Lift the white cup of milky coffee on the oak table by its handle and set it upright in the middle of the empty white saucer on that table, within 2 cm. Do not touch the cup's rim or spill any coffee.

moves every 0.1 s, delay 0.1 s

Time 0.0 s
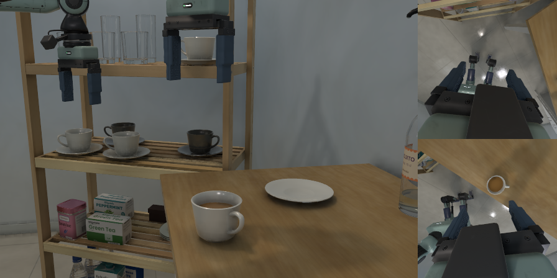C513 R495515420500600500581500442094e431474385 L422533495500600500582500442094e351480470

hold
R503503497502497500500
R507508492504492500500
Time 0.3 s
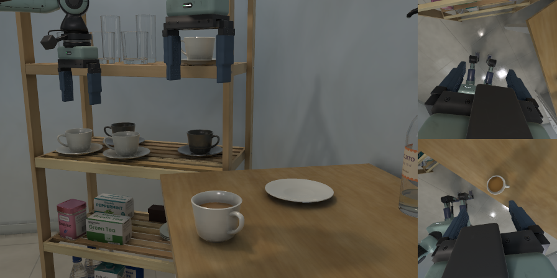C513 R495515420500600500582500442094e431474384 L422533495500600500582500442094e351480470

R515517484508484500500
R521525477511476500500
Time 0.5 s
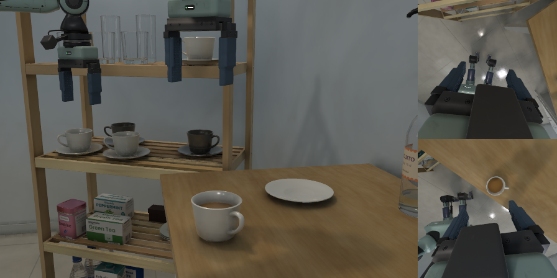C513 R496516418500600502584501446094e431474384 L422533495500600500582500442094e351480470

R526531471514471500500
R528535469516468500500
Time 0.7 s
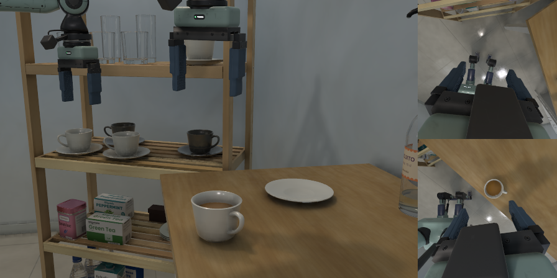C513 R500520415499600509591505458094e431474383 L422533495500600500582500442094e351480470

R529537468517466500500
R528539469517465500500
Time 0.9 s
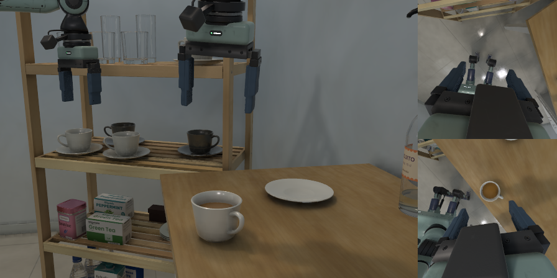C513 R504526409496598517597508476094e433475382 L422533495500600500582500442094e351480470

R527541470517465499500
R524543471517465499500
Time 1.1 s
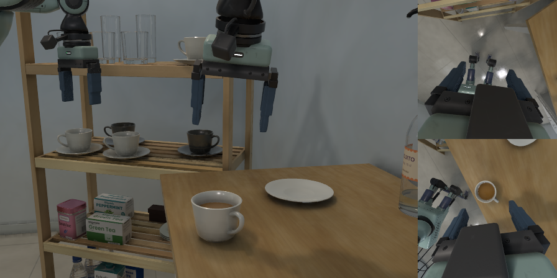C513 R510534403490596528600510502094e441480382 L422533495500600500582500442094e351480470

R521546474517466499500
R517548478517466500500
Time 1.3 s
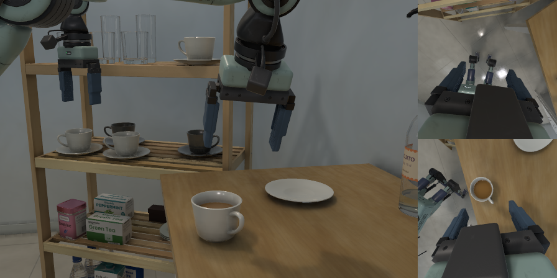C513 R513540400486593533598509517094e444483381 L422533495500600500582500442094e351480470

R511546485516469500500
R505542492514473500500
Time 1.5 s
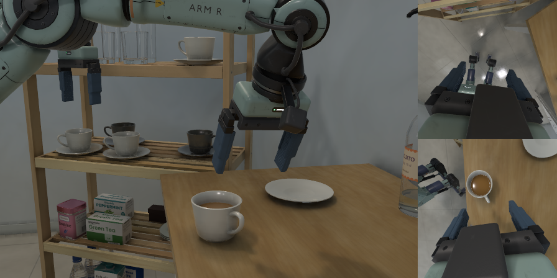C513 R515547396479590538593506536094e451490380 L422533495500600500582500442094e351480470

R500533499510480500500
R498524502507486500500
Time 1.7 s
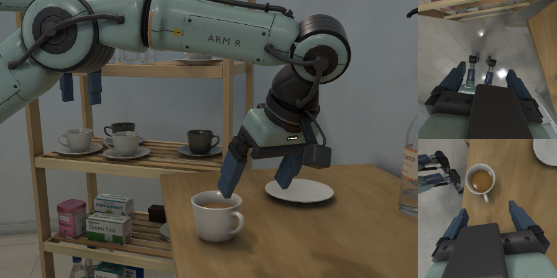C513 R516554395473587542586503550094e457497378 L422533495500600500582500442094e351480470

R498514504504491500500
hold
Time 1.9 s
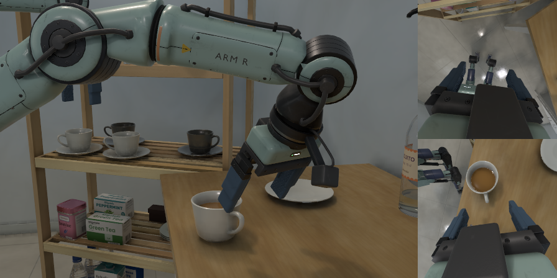C513 R516558395469585543582501557094e459501378 L422533495500600500582500442094e351480470

hold
hold
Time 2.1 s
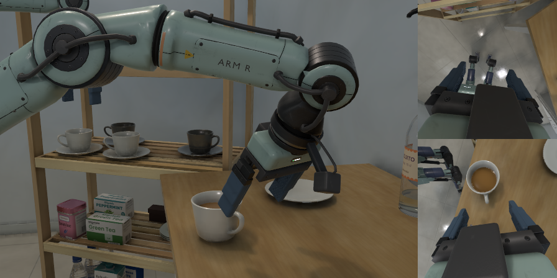C513 R516559396468585543581500559094e460502378 L422533495500600500582500442094e351480470

R499502500500500500487
R497509503
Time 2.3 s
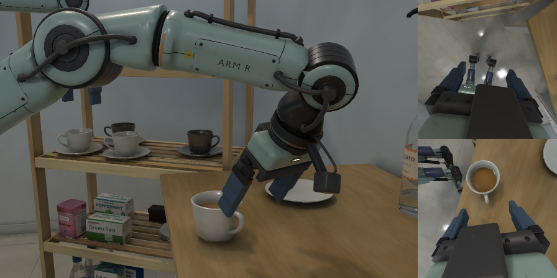C513 R516559396468585543581500559089e460502378 L422533495500600500582500442094e351480470

R494517506500500499474
R492523509
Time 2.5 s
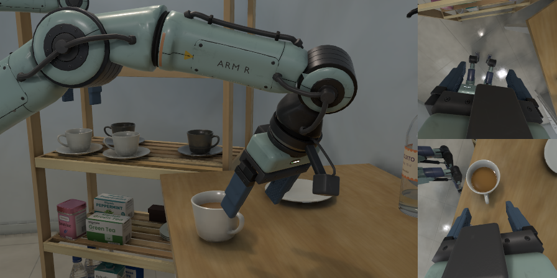C513 R515561396468585543581500559066e460502378 L422533495500600500582500442094e351480470

R492526510500500499483
R493524510
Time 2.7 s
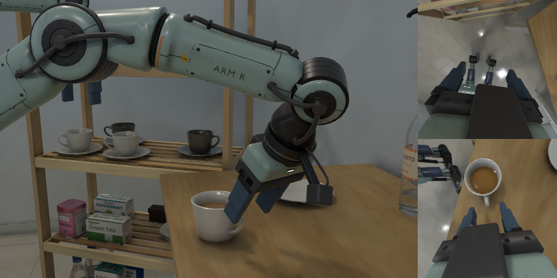C513 R514565397469585543581500559041e459500378 L422533495500600500582500442094e351480470

R494522508
R496516506
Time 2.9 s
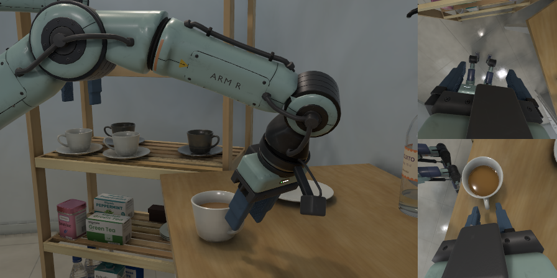C513 R513569399469585543581499559038e459500379 L422533495500600500582500442094e351480470

R497511504
R498506502
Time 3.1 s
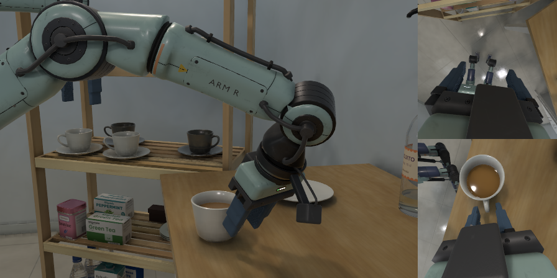C513 R512572400469585543581499559038e459500379 L422533495500600500582500442094e351480470

R499503501500500500497
hold
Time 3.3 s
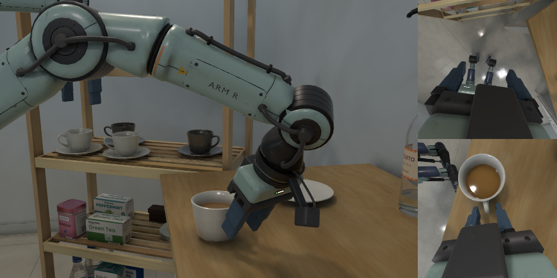C513 R512573400469585543581500559035e459500380 L422533495500600500582500442094e351480470

R500500500500500500465
hold
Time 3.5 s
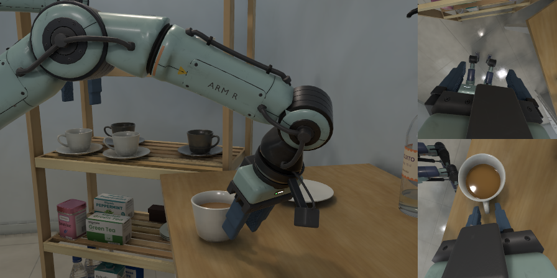C513 R512573400469585543581499559020e459500380 L422533495500600500582500442094e351480470

hold
hold
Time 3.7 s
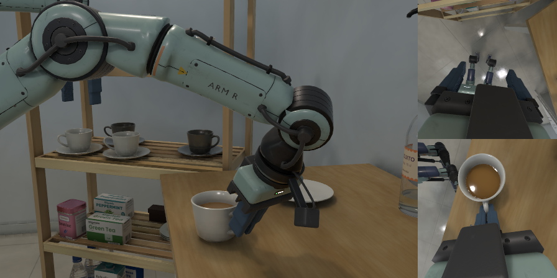C513 R512573400469585543581500559007e459500380 L422533495500600500582500442094e351480470

hold
hold
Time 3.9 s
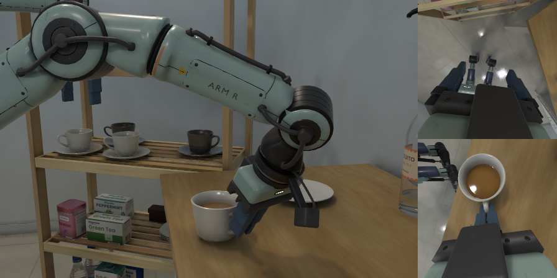C513 R512573400469585543581500559007e459500380 L422533495500600500582500442094e351480470

R500495500
R500490500
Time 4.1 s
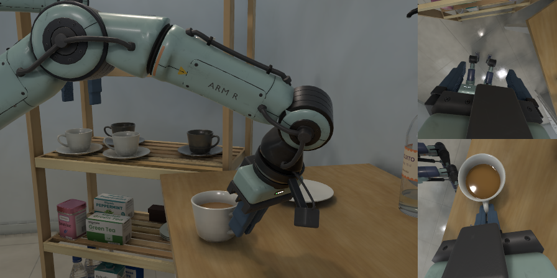C513 R512573400469585543581500559007e459500380 L422533495500600500582500442094e351480470

R501484501
R501482503
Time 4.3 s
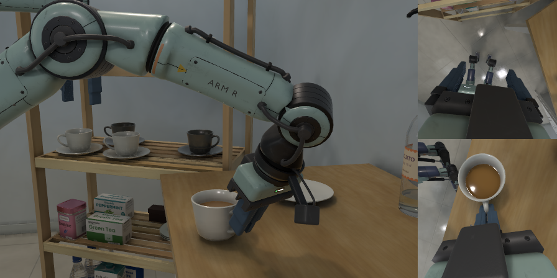C513 R512571400469585542581500559007e458499380 L422533495500600500582500442094e351480470

R502486502
R501492502501500501500
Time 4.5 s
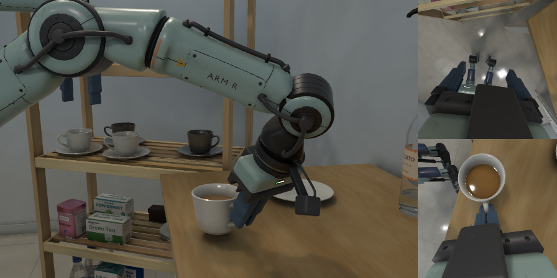C513 R512568401469585542581500559007e458498380 L422533495500600500582500442094e351480470

hold
hold
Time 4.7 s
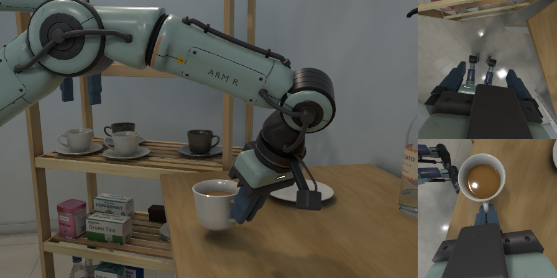C513 R512567401469585542581500559007e458498380 L422533495500600500582500442094e351480470

hold
R502496503501503500500
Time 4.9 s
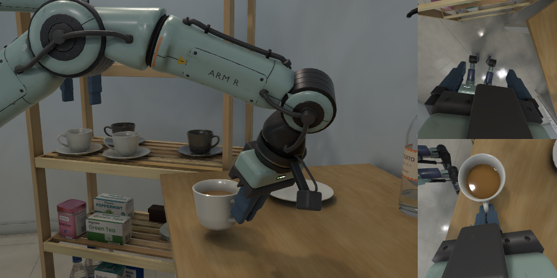C513 R512567401469585543581500559007e458499380 L422533495500600500582500442094e351480470

R505494507501506500500
R509491514501510501500
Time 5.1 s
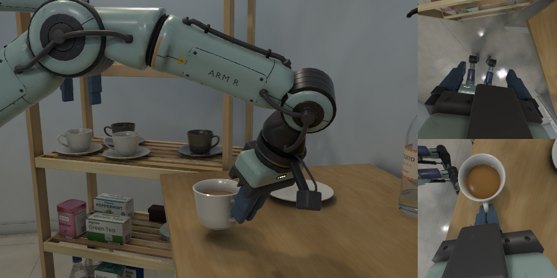C513 R513567402470585544582500557007e458498380 L422533495500600500582500442094e351480470

R512490519501514501500
R515490525501517501500
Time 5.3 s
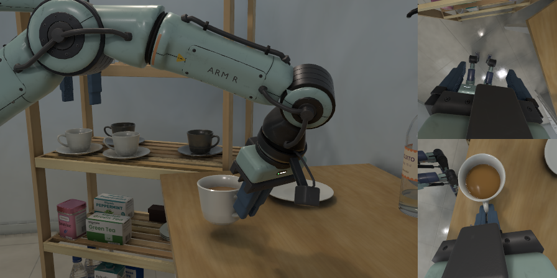C513 R514566404472585545585500553007e458498380 L422533495500600500582500442094e351480470

R517491527500519500500
R518491530501520500500
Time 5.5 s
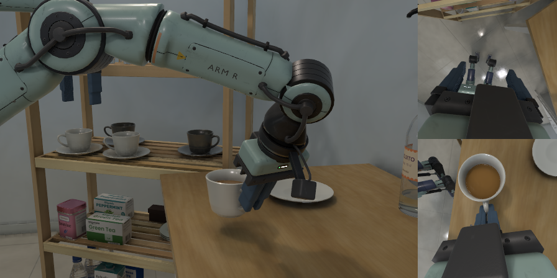C513 R517564408477585548590500544007e457498381 L422533495500600500582500442094e351480470

R519493530501520500500
R519494530501520501500
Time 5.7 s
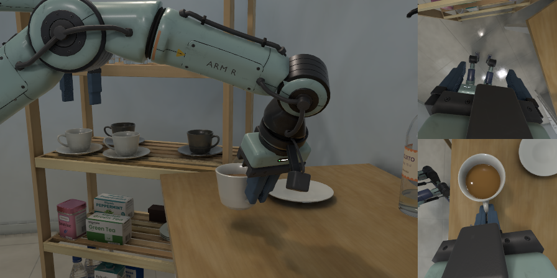C513 R520563412483585550594500534007e457497382 L422533495500600500582500442094e351480470

R519495530501520501500
R520496530501520501500
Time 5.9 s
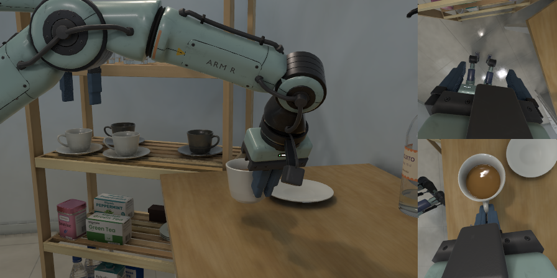C513 R523562417488585552597500523007e457497384 L422533495500600500582500442094e351480470

R520497530501520500500
R520497530501520500500
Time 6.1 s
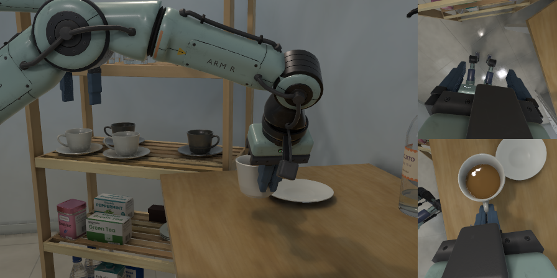C513 R526562422494585553599500511007e457497385 L422533495500600500582500442094e351480470

R519498529501520500500
R519499529501520500500
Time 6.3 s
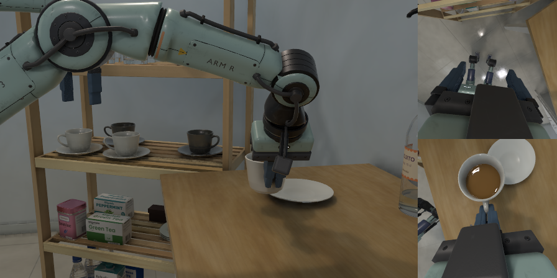C513 R530561427500585553600500499007e457497387 L422533495500600500582500442094e351480470

R519500529501520500500
R519500529500520500500
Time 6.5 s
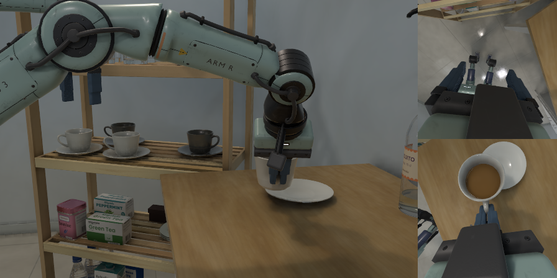C513 R533562432506585553599500488007e456497389 L422533495500600500582500442094e351480470

R519501528500520500500
R518502526501519500500
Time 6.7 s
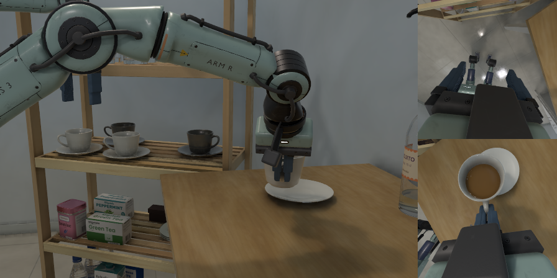C513 R536562437512585551597500476007e457498392 L422533495500600500582500442094e351480470

R517505524501517500500
R515508522501513500500
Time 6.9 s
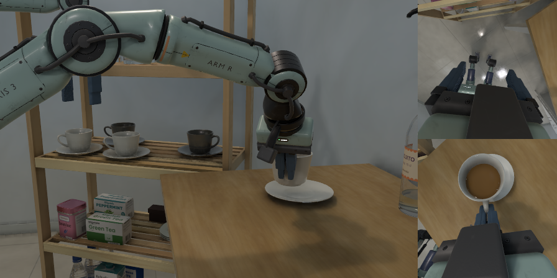C513 R539562441518585550594500466007e457499395 L422533495500600500582500442094e351480470

R513513521501509499500
R509517515
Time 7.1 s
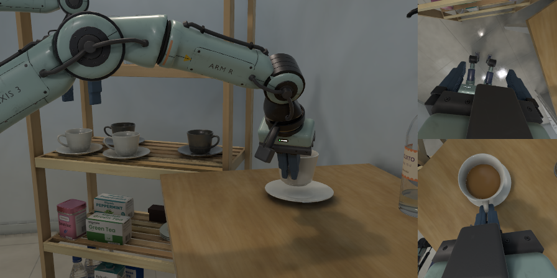C513 R541564445521585548591501459007e457501397 L422533495500600500582500442094e351480470

R506519509
R503516504
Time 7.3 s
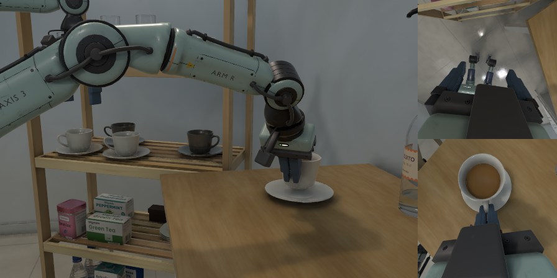C513 R543568448523585548590500456007e459504400 L422533495500600500582500442094e351480470

R501513501
hold
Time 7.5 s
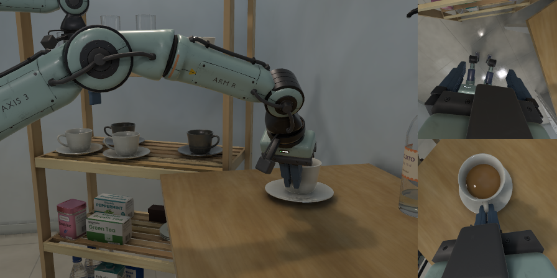C513 R544570448523585548590500456007e459505400 L422533495500600500582500442094e351480470

hold
hold
